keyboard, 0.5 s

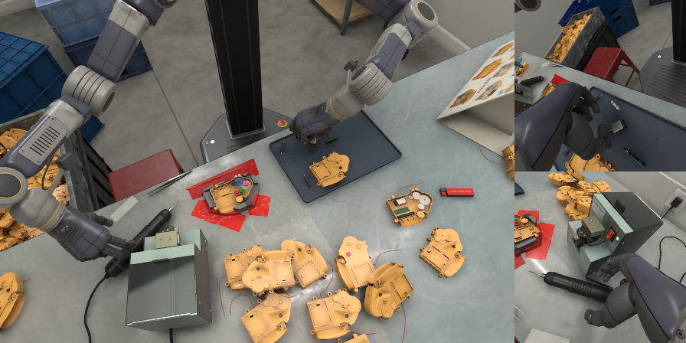R -338 656 235, 12 95 28, 73 10 -68, 60, tips 15 10 124, 23 84 125, 6 85 125, -10 40 66, -21 39 60. L 114 694 519, 4 100 0, 99 -4 -10, 11, tips 17 -29 107, 18 -65 108, 6 -43 74, -10 -40 66, -22 -39 60. Base. Camera 738, -4 86 51, 100 4 0

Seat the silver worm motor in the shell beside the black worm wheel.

L> d12 f8 w9 e2 x1
